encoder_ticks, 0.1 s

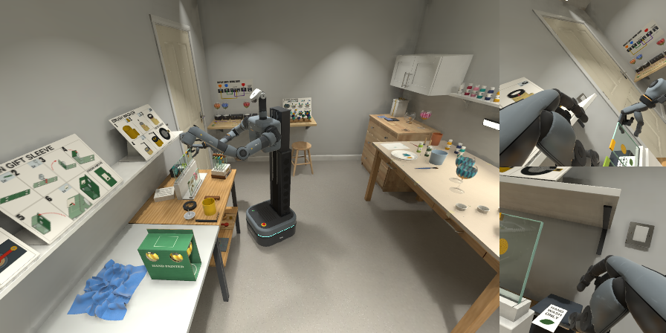R joints 3 61 -25 112 -23 -40 109, 629 -312 162, 69 16 -71, 70 -42 58, 20, tips 17 21 123, 26 72 124, 6 44 75, -13 40 67. L joints 70 21 -11 65 97 -80 -45, 672 -31 377, 3 -59 -81, -4 81 -59, 29, tips 17 -14 124, 26 -77 125, 6 -43 75, -13 -40 67. Torso joints 633. Base. Camera 849 1459 924, -36 -80 -48, -90 44 -6
2088,2743,1762,3327,1788,1593,3289,20,17,21,123,26,72,124,6,44,75,-13,40,67,2844,2292,1925,2782,3151,1137,1531,29,17,-14,124,26,-77,125,6,-43,75,-13,-40,67,633,0,0,2048

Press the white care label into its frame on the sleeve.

2095,2720,1753,3304,1769,1601,3291,20,17,21,123,26,72,125,6,44,75,-13,40,67,2844,2292,1925,2781,3151,1137,1531,30,17,-15,124,26,-77,125,6,-43,75,-13,-40,67,633,-1,0,2048
